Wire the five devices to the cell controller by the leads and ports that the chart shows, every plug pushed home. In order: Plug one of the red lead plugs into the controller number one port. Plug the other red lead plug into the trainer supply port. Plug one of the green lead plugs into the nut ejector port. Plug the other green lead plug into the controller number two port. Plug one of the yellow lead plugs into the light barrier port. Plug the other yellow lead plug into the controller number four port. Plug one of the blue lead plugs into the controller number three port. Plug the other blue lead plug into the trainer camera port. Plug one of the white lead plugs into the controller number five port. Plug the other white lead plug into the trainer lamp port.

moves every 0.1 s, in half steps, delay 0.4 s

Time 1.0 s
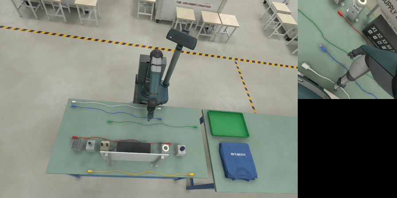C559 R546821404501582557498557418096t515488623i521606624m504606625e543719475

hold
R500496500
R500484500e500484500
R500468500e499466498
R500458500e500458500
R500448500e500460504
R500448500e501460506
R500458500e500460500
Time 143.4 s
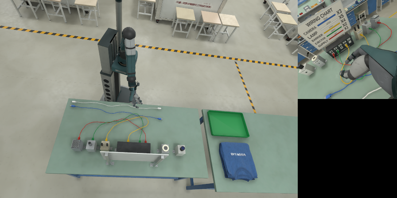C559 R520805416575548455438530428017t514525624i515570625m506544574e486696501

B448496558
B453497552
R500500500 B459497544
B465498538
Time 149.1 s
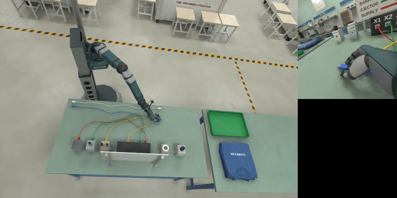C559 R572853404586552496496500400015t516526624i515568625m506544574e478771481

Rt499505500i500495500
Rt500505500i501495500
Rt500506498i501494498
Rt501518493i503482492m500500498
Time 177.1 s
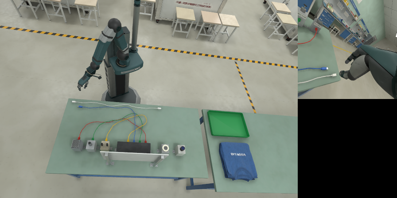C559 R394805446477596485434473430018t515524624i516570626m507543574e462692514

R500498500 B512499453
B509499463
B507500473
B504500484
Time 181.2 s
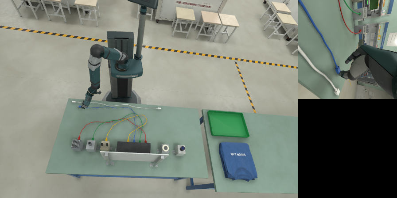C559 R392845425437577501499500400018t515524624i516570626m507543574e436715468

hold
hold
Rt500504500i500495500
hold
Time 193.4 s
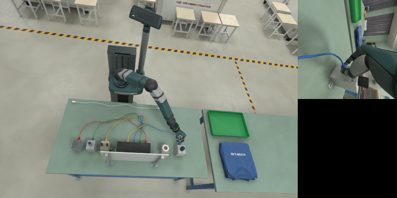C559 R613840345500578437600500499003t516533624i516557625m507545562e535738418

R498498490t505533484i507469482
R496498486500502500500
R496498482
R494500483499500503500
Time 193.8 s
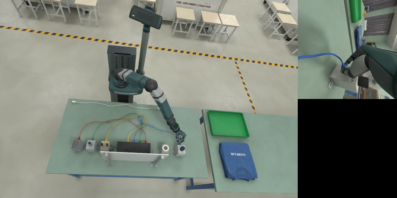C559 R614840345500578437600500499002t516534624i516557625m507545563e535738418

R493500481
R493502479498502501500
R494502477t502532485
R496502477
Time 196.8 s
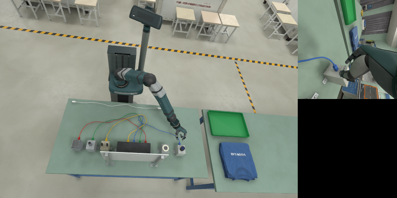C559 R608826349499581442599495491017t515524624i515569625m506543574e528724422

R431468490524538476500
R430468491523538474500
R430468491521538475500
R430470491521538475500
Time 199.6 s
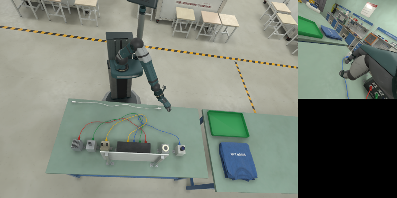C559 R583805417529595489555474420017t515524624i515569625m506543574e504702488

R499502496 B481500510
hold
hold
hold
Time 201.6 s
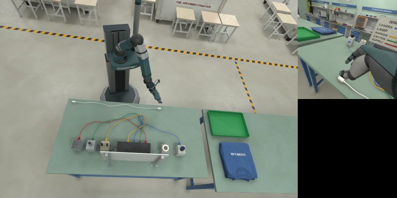C559 R570824437554584498516487402017t515524624i515569625m506543574e505708500

R483522493505510493500
R491510495502504498500
R496504499
hold
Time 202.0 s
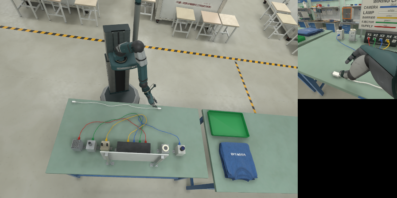C559 R562836433566575495494498400017t515524624i515569625m506543574e507716491

hold
hold
R520518501500498500500
R540538500500494500500
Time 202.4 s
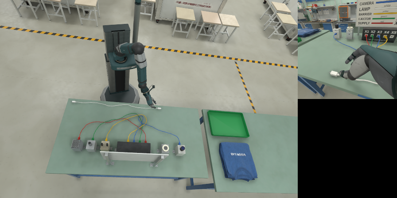C559 R560838432567574494491500400017t515524624i515569625m506543574e508718488

R546550499500494500500
R543550502500494498500
R531542501500496498500
R516534500500498500500
R508520499
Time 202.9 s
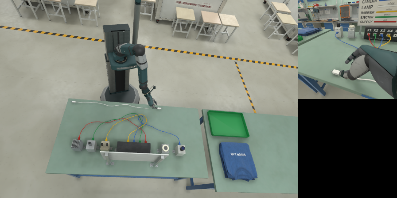C559 R566843432567574496494500400017t515524624i515569625m506543574e513725485

R502506500
hold
hold
Rt499504500i500496500
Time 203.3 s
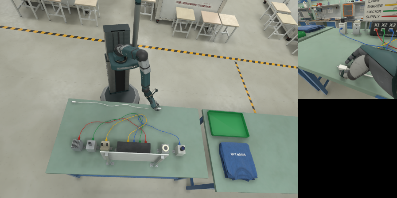C559 R572852433568574498497500400017t515524624i515569625m506543574e517731483

hold
Rt499504500i500496500
Rt499504500i500495500
Rt499504500
Rt499504500i500495500
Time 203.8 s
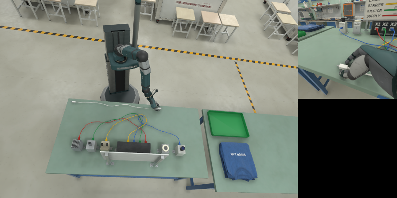C559 R572852433568574498497500400016t516525624i515569625m506543574e517732483

Rt499504500i500495500
Rt499504500i500495500
Rt499505500i501494500
Rt500506498i501494498
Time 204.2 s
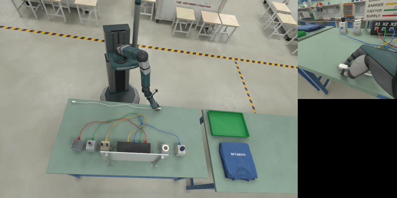C559 R572852433568574498497500400008t516530624i515563625m506543574e517732483

Rt501519493i503481492m500500498
Rt503531486i506470484m500500497
Rt502527489i505475488m500500497
Rt501519493i504482492m500500497
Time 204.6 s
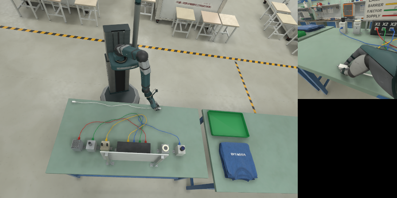C559 R572852433568573498497500400004t516532625i516560626m506543574e517732483

R500496500t500515495i502486495m500500497
R499472496i502485494m500500497
R500444488t501515495m500500497
R498434472500504500500
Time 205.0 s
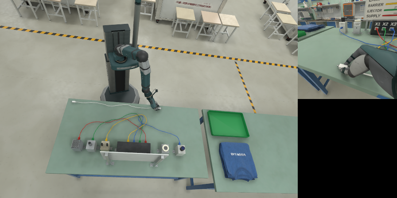C559 R572852433568574498497500400002t516534624i516557625m506543571e517732483

R498440458500506500500t502515495m500500497
R500448449500506500500
R499458452500506500500m500500497
R498476472
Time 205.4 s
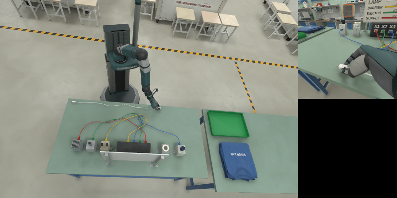C559 R572846431568574497497500400002t515534624i517558625m507544568e515727485

R498492488
Rt503515495m500501499
hold
hold
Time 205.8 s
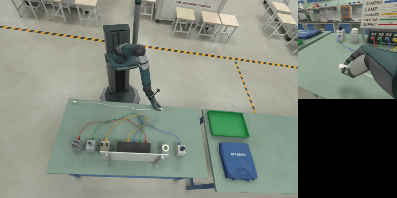C559 R572834421568573495492500400002t515534624i517558625m507544564e510721487

hold
hold
R498500502
hold
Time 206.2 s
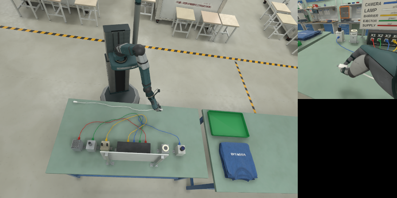C559 R572834420568574494492500400002t516534624i517558625m507544563e510721487

R500500500
hold
hold
hold
hold
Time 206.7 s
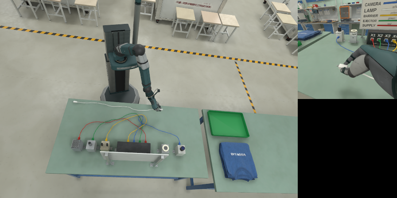C559 R572834420568574494492500400003t516534624i517558625m507545563e510721487

hold
R486494472509512495500
R472490439519524489500
R461486415524534486500
R452484400528540484500t503519493i502481492
R447482393528544482500t504522491i503478490
R443482391527546480500t504526489i505475488
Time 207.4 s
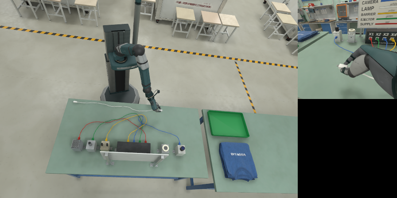C559 R570833416569572493485505401003t516534624i517558625m507545563e509721486

R437482396525546480500t504529487i506472486
R429484406525546480500t503531485i506469484
R413488424524546482500t503532484i507468482
R398490441522546483500t502532484
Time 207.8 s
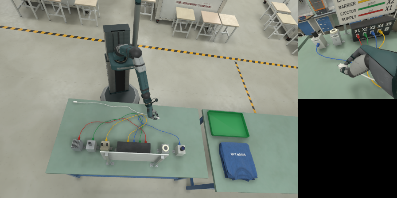C559 R561830394575564486459529413002t518534624i516558625m507545563e503724480

R385492463520546483500
R376496481518546483500
R372498495516546485500
R371500504516544485500
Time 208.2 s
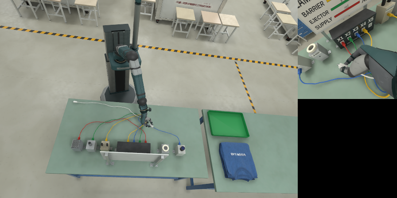C559 R545826375577557470439551439001t519535624i516558625m507545563e497727474

R373502503514544486500
R376510499514542486500
R393534478512540488500
R414558455510534488500
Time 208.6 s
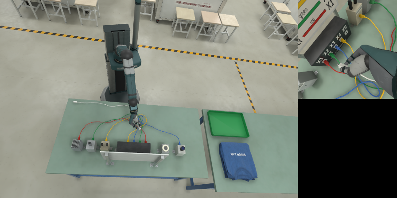C559 R514825371568553450430567475001t519535624i516558625m507545563e485723473

R444562436507524493500t501531485
R469550430504512497500
R483532442
R494516458
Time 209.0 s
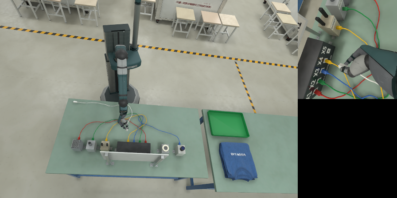C559 R491832366556552435434575502001t519535624i516558625m507545563e477728469

R498508474t500529487i506470484
R498504486t499525489i505473486
R499500494t499522491i505475489m500501499
R500500498t498515495i503482493
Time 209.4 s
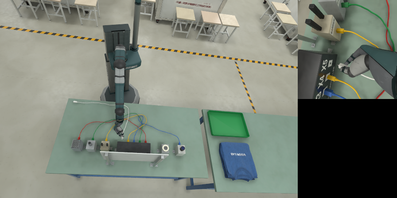C559 R487840353553552434435576507001t519535624i516558625m507545563e475742461

Rt498513496i502484494
Rt499514495
Ri503484494
hold
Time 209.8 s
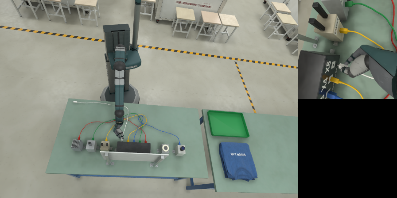C559 R487841351553552433435575507002t517535624i516558625m507545562e475744460

R500500498
R501500492498496502500
R500500486497492505500
R500500484
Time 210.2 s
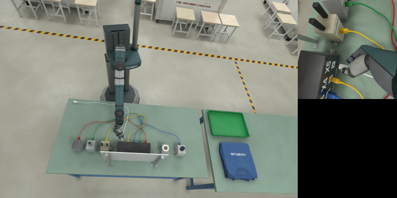C559 R487841351553552433435575507003t515534624i516558625m507546562e475744460

R500498486
R498500490
R499498492t502515495m500500501
R501498492t503516495i502483493
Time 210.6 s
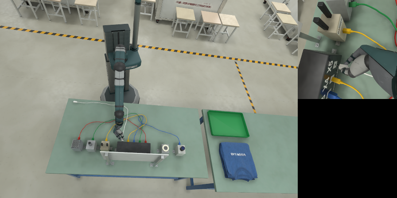C559 R487841348555552435433574504003t515534624i516558625m507546562e475747459

R503498491t504520493i503479491
Rt506523491i505476489
Rt506526489i505473487
Rt506529487i506470485
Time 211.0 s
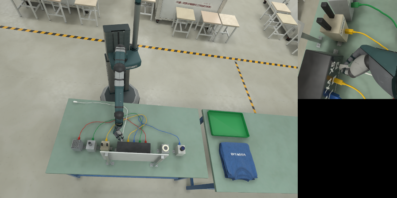C559 R487841347554553435433574504003t514534624i516558625m507545563e475748459

Rt507532485i507467482
R501500496
R501500504
R500500512
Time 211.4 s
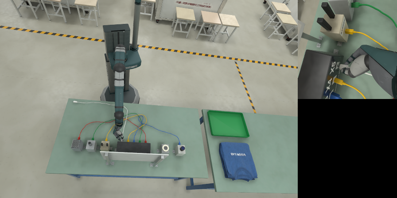C559 R487841347554553435433574504002t514535623i516558625m507545563e475748458

R500500512t506529486i506470484
Rt504523491i504477489m500500499
Rt503515495i503484494
Rt502514496i502484494
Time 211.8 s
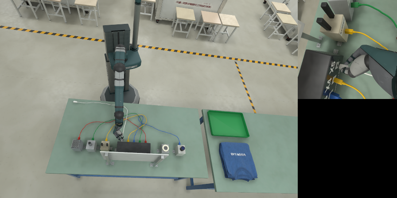C559 R487841348555552435433574504002t516535624i516558625m507545563e475747459

Rt502514495
hold
hold
R500500500508504499500
